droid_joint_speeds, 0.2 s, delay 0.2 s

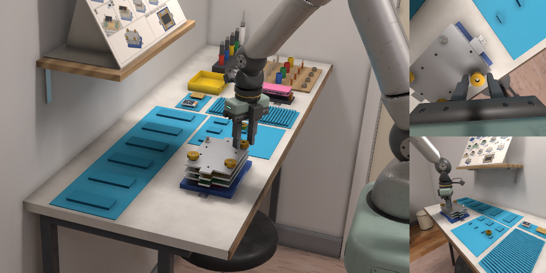R joints 8 24 -12 120 8 38 9, 451 -135 82, 0 0 -100, -57 -82 0, 36. Torso joints 536. Camera 67 1387 839, 28 -86 -43, -94 -33 5

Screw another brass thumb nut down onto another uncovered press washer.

[0.44, -0.02, 0.51, 0.01, -0.33, -0.03, -1.88, 0.67, 0.000]
